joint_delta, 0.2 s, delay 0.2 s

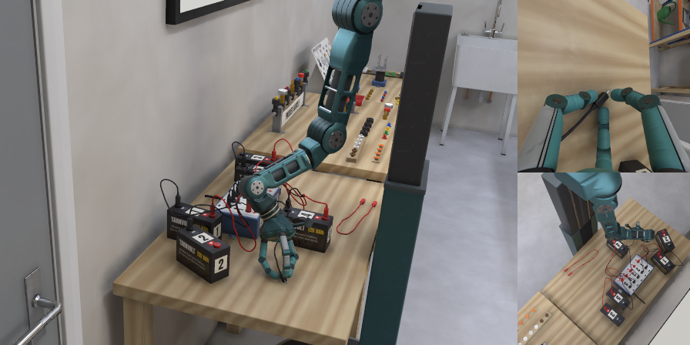R joints -48 3 67 25 -100 -29, 151 291 20, -36 57 -74, 54 78 33, 25, tips 0 -20 152, 18 11 152, -18 11 152. Torso joints 841. Base. Camera -135 1632 888, 25 -89 -39, -95 -29 6

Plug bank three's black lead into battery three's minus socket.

R496504486496515500501t500498501i500501500m500501500 B500500500
